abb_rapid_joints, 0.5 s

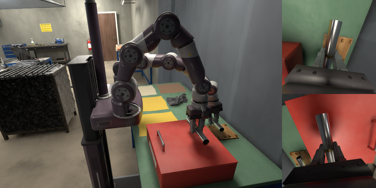R joints 13 16 26 112 1 26 -103, 377 -262 170, 0 1 -100, -100 1 0, 30. L joints -29 70 6 52 -8 43 -57, 582 -81 75, 19 0 -98, 98 -3 19, 29. Torso joints 803. Base. Camera 57 -844 631, 10 91 -40, 99 -13 -4
T_ROB_R: MoveAbsJ [13.1,15.6,26.5,112.2,0.7,25.8,-103.3], vmax, fine, tool0;
T_ROB_R: g_MoveTo 29.8;
T_ROB_L: MoveAbsJ [-29.4,70.1,5.9,51.8,-8.0,42.7,-56.7], vmax, fine, tool0;
T_ROB_L: g_MoveTo 29.2;
Set_torso [802.5];
Set_base [0.0,0.0,0.0];

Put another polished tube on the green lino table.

T_ROB_R: MoveAbsJ [10.4,16.0,26.2,111.5,0.7,26.2,-100.7], vmax, fine, tool0;
T_ROB_R: g_MoveTo 0.0;
T_ROB_L: MoveAbsJ [-25.8,60.7,9.6,61.8,-6.2,40.1,-60.8], vmax, fine, tool0;
T_ROB_L: g_MoveTo 0.0;
Set_base [0.0,0.1,0.0];
